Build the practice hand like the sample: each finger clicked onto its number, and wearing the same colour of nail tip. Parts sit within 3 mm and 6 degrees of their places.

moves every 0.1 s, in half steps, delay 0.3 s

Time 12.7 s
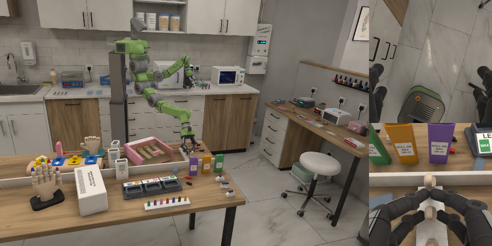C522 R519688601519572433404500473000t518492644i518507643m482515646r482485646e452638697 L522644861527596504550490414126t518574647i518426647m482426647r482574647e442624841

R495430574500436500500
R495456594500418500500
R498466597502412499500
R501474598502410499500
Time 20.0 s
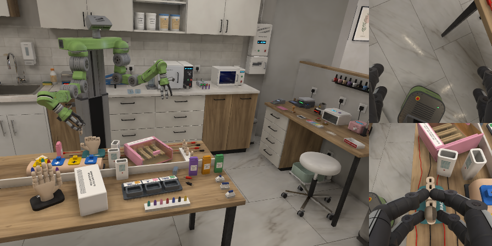C522 R348657604567572518526500403000t518492644i518507643m482515646r482485646e306621670 L471644749522596485480490403126t518574647i518426647m482426647r482574647e398624788

R501536502500502500500
R501550502
R499548503
R500540504500500500500
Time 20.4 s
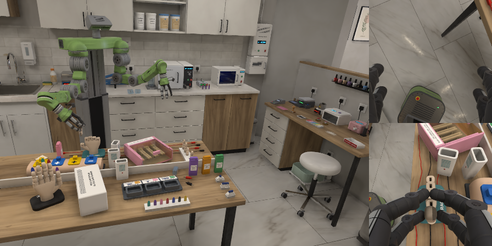C522 R348659605567572518526500403000t518492644i518507643m482515646r482485646e306622670 L471644749522596485480490403126t518574647i518426647m482426647r482574647e398624788

R500528504
R499512503
hold
hold
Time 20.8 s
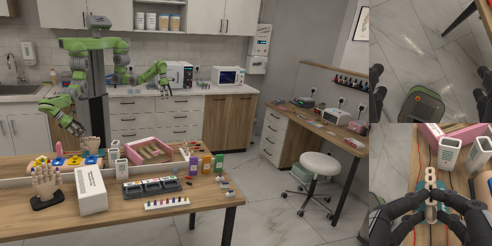C522 R349669605567572518525500403000t518492644i518507643m482515646r482485646e306627671 L471644749522596485480490403126t518574647i518426647m482426647r482574647e398624788

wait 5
R500500504
R500502504
R500506504
R499506503
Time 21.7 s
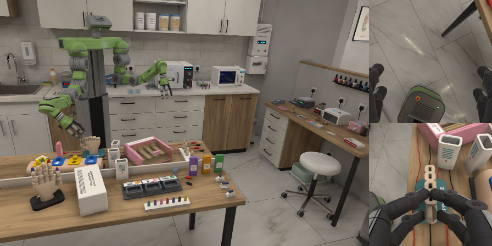C522 R348670605567572518525500403000t518492644i518507643m482515646r482485646e306628671 L471644749522596485480490403126t518574647i518426647m482426647r482574647e398624788

R499506503
R499504503
hold
R499502503
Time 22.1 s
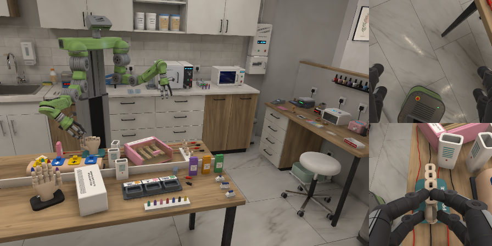C522 R349671605567572518525500403000t518492644i518507643m482515646r482485646e306628671 L471644749522596485480490403126t518574647i518426647m482426647r482574647e398624788

hold
hold
R500494504
R499488503
R496486502
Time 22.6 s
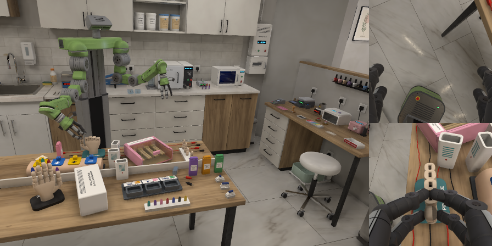C522 R349672605567572517525500403000t518492644i518507643m482515646r482485646e306629671 L471644749522596485480490403126t518574647i518426647m482426647r482574647e398624788

hold
R497496504
R499498503
R499502503
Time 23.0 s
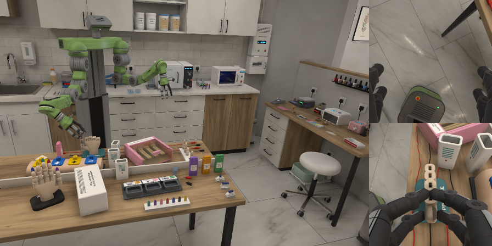C522 R348670605567572518525500403000t518492644i518507643m482515646r482485646e306628671 L471644749522596485480490403126t518574647i518426647m482426647r482574647e398624788

R499504503
R499506503
R499506503
R499504503
hold
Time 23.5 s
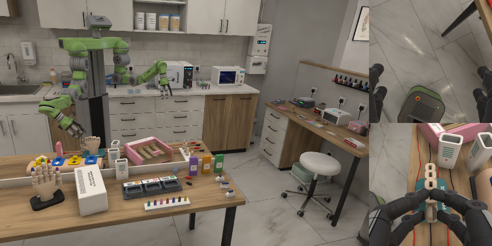C522 R348671605567572518525500403000t518492644i518507643m482515646r482485646e306628671 L471644749522596485480490403126t518574647i518426647m482426647r482574647e398624788

hold
hold
hold
hold
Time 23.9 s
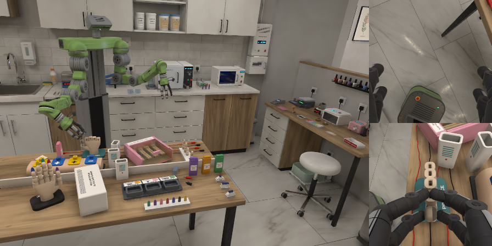C522 R348672605567572517525500403000t518492644i518507643m482515646r482485646e306628671 L471644749522596485480490403126t518574647i518426647m482426647r482574647e398624788

hold
hold
hold
hold
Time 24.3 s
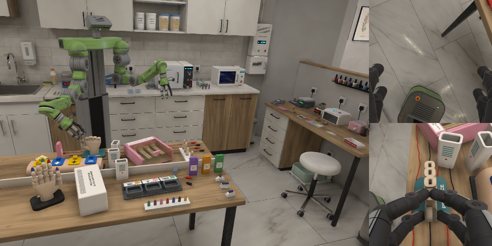C522 R348672605567572517525500403000t518492644i518507643m482515646r482485646e306628671 L471644749522596485480490403126t518574647i518426647m482426647r482574647e398624788

hold
R497502504
R499506503
R499504503t500497501i500503501m500495498r500505498
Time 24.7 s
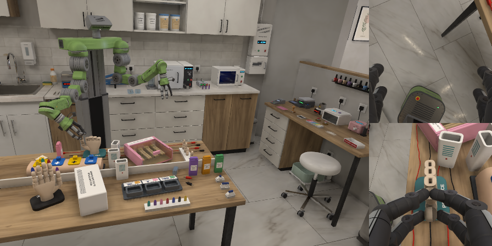C522 R348672605567572518525500403000t518492644i518507643m482515646r482485646e306629671 L471644749522596485480490403126t518574647i518426647m482426647r482574647e398624788

Rt500491501i500510502m500502499r500498499
Rt500487502i500515503m500507500r500493500
Rm500507500r500493500
Rt500494501m500506501r500494501
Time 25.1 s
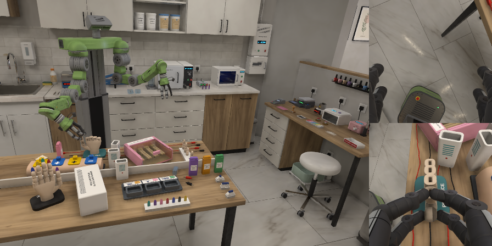C522 R348673605567572517525500403000t518491644i518507643m482515646r482485646e306629671 L471644749522596485480490403126t518574647i518426647m482426647r482574647e398624788

hold
R499498503m500501500r500499500
hold
hold
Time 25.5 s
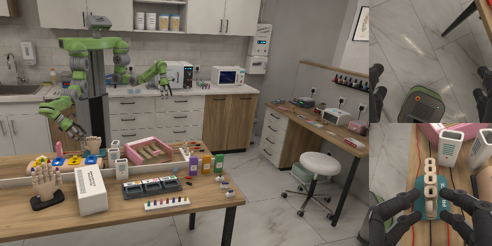C522 R348673605567572518525500403027t518478646i518521646m482522646r482478646e306629671 L471644749522596485480490403126t518574647i518426647m482426647r482574647e398624788

hold
R504462503
R506432503t500503500i500498500m500498500r500502500
R505442504t500505500i500496500m500496500r500505500
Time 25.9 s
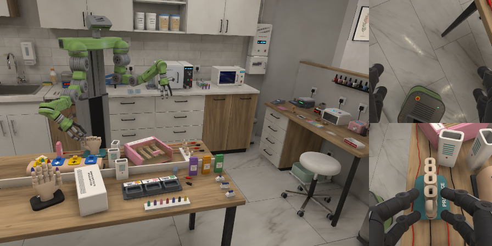C522 R348673605567572518525500403029t518477647i518522646m482523646r482477646e306629671 L471644749522596485480490403126t518574647i518426647m482426647r482574647e398624788

Rt500505500i500496500m500496500e501494497
R500496504t500505500i500496500m500496500r500505500
Rt500505500i500496500m500496500r500505500
Rt500505500i500496500m500496500r500505500
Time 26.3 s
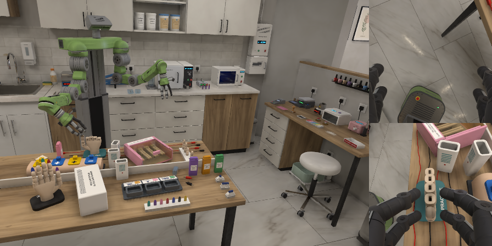C522 R349664605567572517525500403024t518480647i518520646m482521646r482479646e306625671 L471644749522596485480490403126t518574647i518426647m482426647r482574647e398624788

Rt500505500i500496500m500496500r500505500
Rt500505500i500496500m500496500r500505500
Rt500505500i500496500m500496500r500505500
Rt500505500i500496500m500496500r500505500
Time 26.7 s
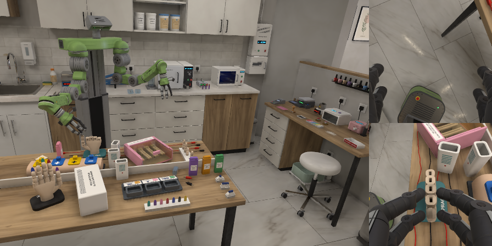C522 R349664605567572518525500403013t518487647i518515646m482516646r482485646e306625671 L471644749522596485480490403126t518574647i518426647m482426647r482574647e398624788

Rt500505500i500496500m500496500r500505500
Ri500496500m500495500r500505500
Ri500495500m500495500
R499506503i500495500m500495500
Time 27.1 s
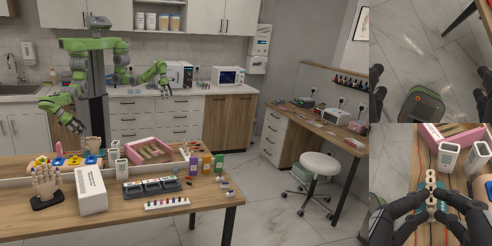C522 R349664605567572518525500403002t518493647i518511646m482512646r482491647e306625671 L471644749522596485480490403126t518574647i518426647m482426647r482574647e398624788

R499514503t500503498i500496498m500497498r500504498
R499520503t500505498i500494497m500495497r500507497
R502518504
R502516504t500505498m500495498
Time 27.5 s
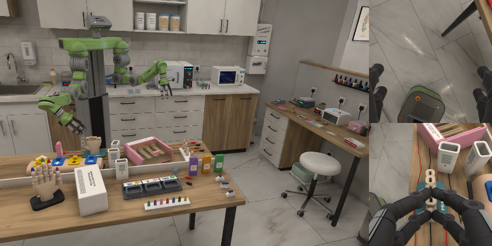C522 R349665605567572518525500403000t518495647i518508647m482508647r482494647e306625671 L471644749522596485480490403126t518574647i518426647m482426647r482574647e398624788

R502518504t500505498
R500518504
Ri500495498
R503506501t500504498
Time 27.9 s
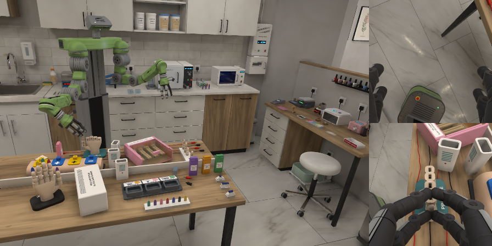C522 R349668605567572517525500403000t518496647i518508647m482507646r482494647e306627671 L470644749522596485480490403126t518574647i518426647m482426647r482574647e398624788

hold
hold
hold
Rt500503498
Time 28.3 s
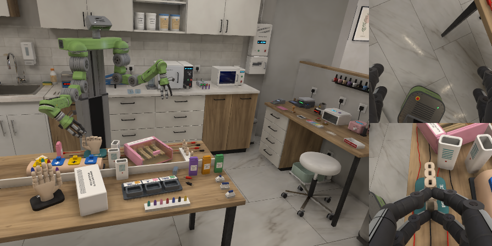C522 R349670605567572517525500403000t518496647i518508647m482508646r482494647e306628671 L471644749522596485480490403126t518574647i518426647m482426647r482574647e398624788

R502502504i500496497
R502510504
R502516504i500496498
R502516504
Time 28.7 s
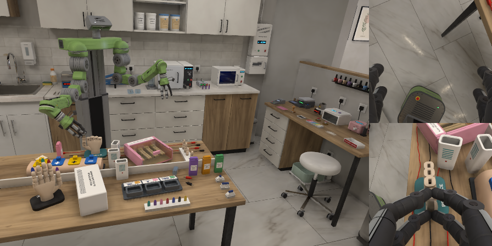C522 R349670605567572517525500403000t518496646i518508647m482508646r482494647e306628671 L470644749522596485480490403126t518574647i518426647m482426647r482574647e398624788

hold
hold
hold
hold
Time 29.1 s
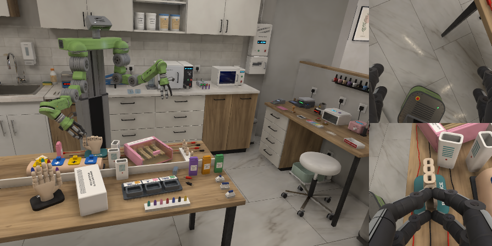C522 R349672605567572517525500403000t518496646i518509646m482507646r482495647e306629671 L470644749523596485480490403126t518574647i518426647m482426647r482574647e398624788

R503506505
R503514505
R503514505t500501499
Rt500504498i500494498m500494498r500507497
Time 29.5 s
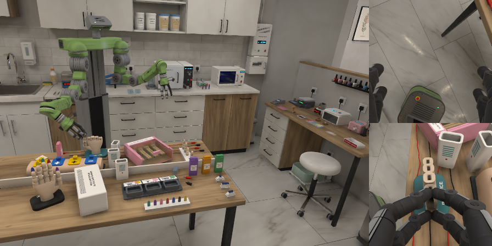C522 R349673605567572517525500403000t518496646i518509646m482508646r482495647e306629671 L471644749522596485480490403126t518574647i518426647m482426647r482574647e398624788

Ri500493498
hold
Rt500505499
hold
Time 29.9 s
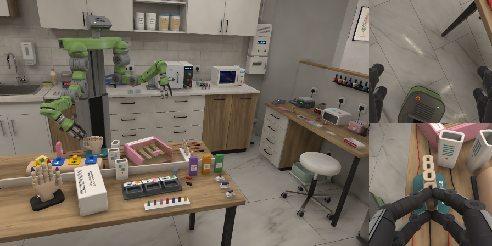C522 R349674605567572517525500403000t519496646i518508646m482507646r482495647e306630671 L470644749523596485480490403126t518574647i518426647m482426647r482574647e398624788

hold
R499514503t499506498i500492497r500508497
R499522503
R497522504
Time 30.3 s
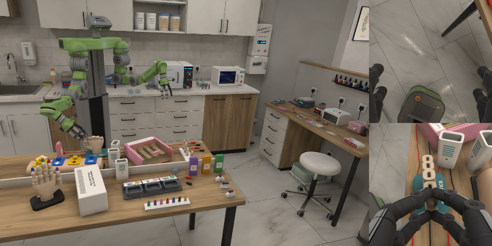C522 R350674605568572517525500403000t519496646i518508647m482507646r482495647e306630671 L471644749522596485480490403126t518574647i518426647m482426647r482574647e398624788

hold
R499518503
hold
R499510503
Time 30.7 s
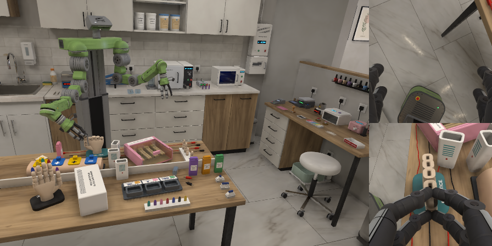C522 R349675605568571517525499403000t520497646i518509647m482507646r482495647e306630671 L471644750522596485480489403126t518574647i518426647m482426647r482574647e398624788

R496468502
R494424501502502504500t499505498r500507497e500472500
R486418496500514500500t500499499i500497498m500499499r500501498e493482513
R477448495500532500500t500488500i500507499m500508500r500490499e488502527
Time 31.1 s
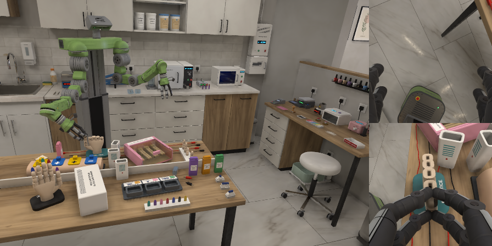C522 R349674605568571517525500403000t519497646i518509647m482507646r482495647e306630671 L471644750522596485480490403126t518574647i518426647m482426647r482574647e398624788

R463478491500552500500t500482500i500513500m500514500r500483500
R455490484500566500500i500513501m500514501r500484501
R447500479500578500500t500491500
R447502474500582500500t500497500m500504500r500496500
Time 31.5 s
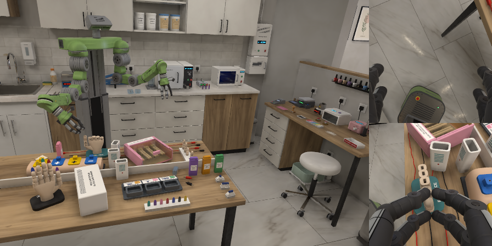C522 R346662603569572507510500401006t519490646i518511646m482511646r482491646e305628674 L471644749522596485480490403126t518574647i518426647m482426647r482574647e397623788

R447504474500584500500
R447502474498584501500
R444502473498586501500
R444500473498586501500
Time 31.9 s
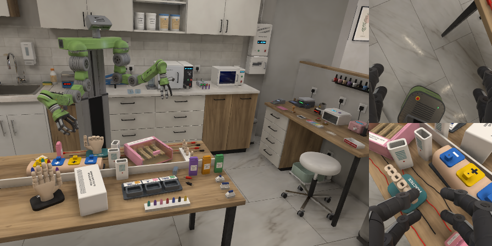C522 R335662597563572470457501410028t519478647i518522647m482522647r482478647e302636688 L470644749522596485480490402126t518574647i518426647m482426647r482574647e398623788

R446504472498586501500
R447502470498586501500
R449502469498586501500e518506499
R450502471500584500500e520500482
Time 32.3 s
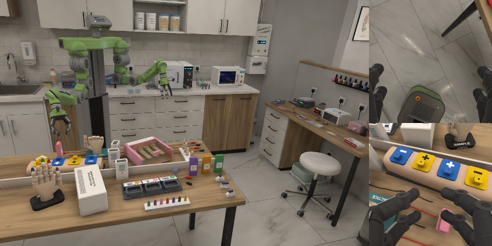C522 R323662590534572440413501451029t519478647i518522647m482523646r482478647e304641700 L471644749522596485480490403126t518574647i518426647m482426647r482574647e398623788

R453504473500576500500e521494468
R460502476499568503500e520488462
R470502482499552503500e518488463
R478500489501536502500e515490469
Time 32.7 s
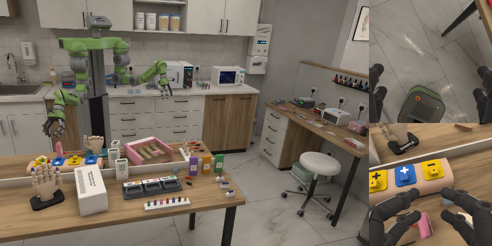C522 R311663584495572431400501508029t519478647i518522647m482523646r482478647e307642701 L471644749522596485480490403126t518574647i518426647m482426647r482574647e398624788

R488500495501520502500e510494481
R496500500e505498493
Re503500496
R499498503500500500500
